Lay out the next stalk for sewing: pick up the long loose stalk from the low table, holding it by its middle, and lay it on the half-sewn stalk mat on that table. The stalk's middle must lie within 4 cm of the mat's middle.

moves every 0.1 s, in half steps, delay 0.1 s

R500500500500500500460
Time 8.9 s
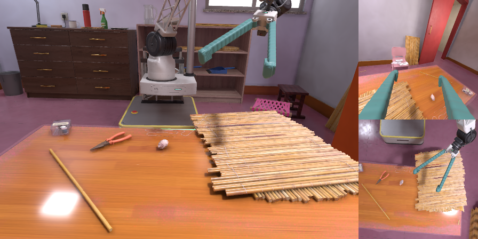C522 R540525424448546428416491554190e538374554

R490502497500502500460
R479506492502502500460
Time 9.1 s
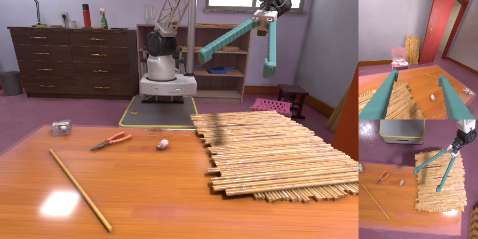C522 R540525424448546428416491554190e539374554

R461514483506500498500
R444522475512498497460
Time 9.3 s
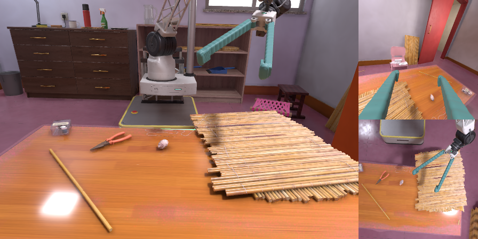C522 R536526422448547429417490555174e536374553

R432526470521492494460
R432528470527486490460
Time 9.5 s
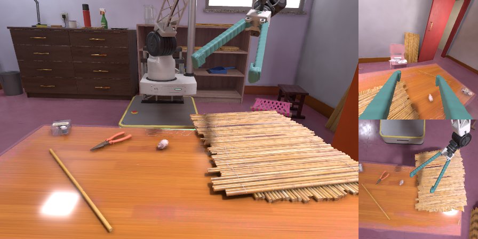C522 R531529420449551431416488553161e534373551

R434528471527480488460
R436530471527478488460
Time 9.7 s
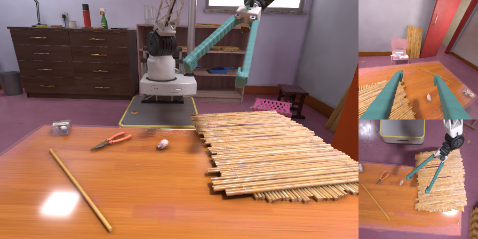C522 R524531417455560434413486547143e525369551

R438528473523476488460
R440528473521476486460
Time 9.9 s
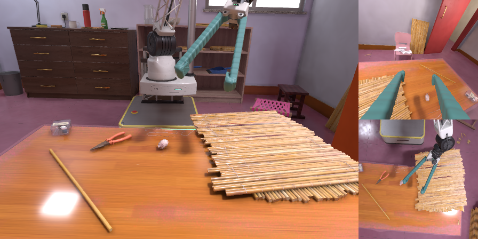C522 R517535414463567436409486538125e515366551

R440528475519476486460
R440528475515476487460
